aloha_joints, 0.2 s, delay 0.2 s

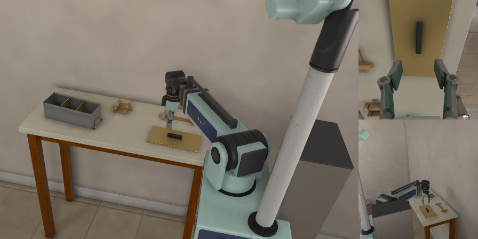R joints 57 87 25 21 0 -87 -59, 326 -424 95, 0 0 -100, -3 100 0, 56. Torso joints 715. Base. Camera 193 886 1050, 6 -81 -58, -98 -15 11
[0.995, 1.527, 0.025, 0.021, 0.003, -1.525, -1.029, 0.58, 0.715, 0.000, 0.000, 0.000]

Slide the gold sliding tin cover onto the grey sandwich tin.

[1.043, 1.438, 0.018, 0.015, 0.001, -1.440, -0.994, 0.58, 0.715, 0.000, 0.000, 0.000]
